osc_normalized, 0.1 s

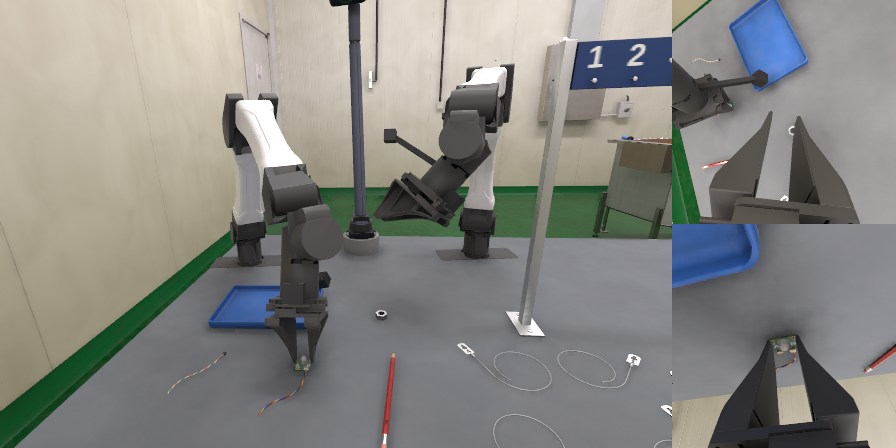R 457 -124 14, 44 -4 -90, 9 100 0, 24. L 298 19 191, -5 -64 -77, -69 58 -43, 24. Camera 900 -64 369, -95 0 -31, 1 100 -3

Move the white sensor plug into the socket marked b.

[0.000, 0.000, 0.000, 0.003, -0.002, -0.004, 0.08, 0.000, 0.000, 0.000, 0.000, 0.000, 0.000, 0.37]
